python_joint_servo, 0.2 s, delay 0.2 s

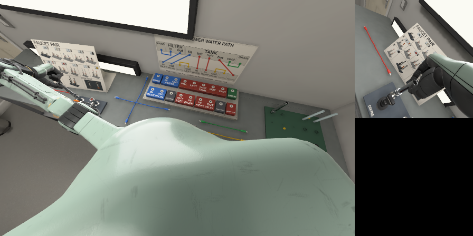R joints -41 62 46 -29 -80 42, 751 474 1092, 5 -4 -100, 100 -6 5, 3, tips 17 41 149, 23 73 150, 8 54 83, -13 51 75. Torso joints 684. Base. Camera 86 -20 1641, 38 -14 -91, -34 -94 0
arm.servo_j([-0.722, 1.089, 0.800, -0.503, -1.397, 0.730])
arm.gripper.move(0.003)
arm.move_thumb(0.017, 0.041, 0.149)
arm.move_index(0.023, 0.073, 0.150)
arm.move_middle(0.008, 0.054, 0.083)
arm.move_ring(-0.013, 0.051, 0.075)
torso.move(0.684)
base.move(0.000, 0.000, 0.000)

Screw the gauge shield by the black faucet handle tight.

arm.servo_j([-0.722, 1.090, 0.799, -0.503, -1.397, 0.731])
arm.gripper.move(0.009)
arm.move_thumb(0.021, 0.038, 0.149)
arm.move_index(0.022, 0.078, 0.150)
arm.move_ring(-0.013, 0.050, 0.074)
